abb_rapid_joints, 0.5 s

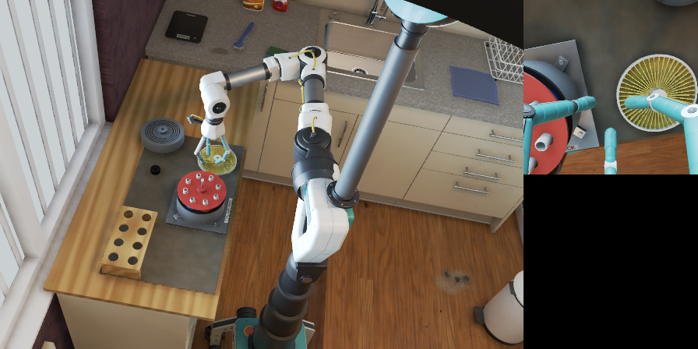R joints 81 101 -92 119 -94 80 -22, 301 -448 113, 0 1 -100, -77 -64 0, 41, tips 0 -28 200, 23 13 199, -23 13 200. Torso joints 478. Base. Camera 388 828 1610, -14 -62 -77, -99 5 14
MoveAbsJ [81.0,100.9,-92.0,118.9,-93.8,79.8,-21.6], vmax, fine, tool0;
g_MoveTo 41.3;
Set_thumb [0.0,-27.6,199.8];
Set_index [23.2,13.4,199.4];
Set_middle [-23.3,13.3,199.6];
Set_torso [478.0];
Set_base [0.0,0.0,0.0];

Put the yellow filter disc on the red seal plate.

MoveAbsJ [81.1,107.8,-100.4,111.6,-94.8,71.4,-35.5], vmax, fine, tool0;
g_MoveTo 41.2;
Set_thumb [0.0,-26.8,199.2];
Set_index [23.5,13.5,199.5];
Set_middle [-23.6,13.4,199.7];
Set_torso [479.5];
Set_base [-0.1,0.0,0.0];
